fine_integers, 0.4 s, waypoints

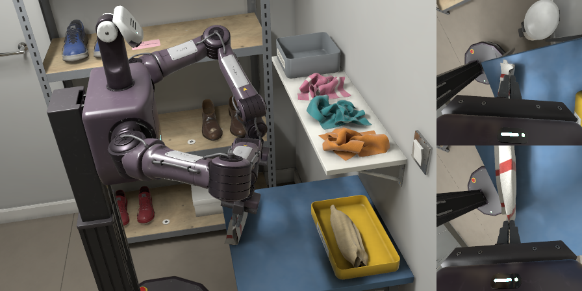R 335 -146 98, -19 7 -98, 92 -33 -21, 2. L 414 73 98, -13 5 -99, 93 -33 -14, 2. Base. Camera 240 -1318 1207, 4 82 -57, 99 -12 -9
33462,-14593,9753,-24271,-17048,1761,219,41360,7341,9790,-24724,-17389,1166,217,0,0,0

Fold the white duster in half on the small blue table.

36934,-15842,6339,-24301,-17052,1729,0,44784,6067,6345,-24835,-17409,1082,0,-7,-56,-3
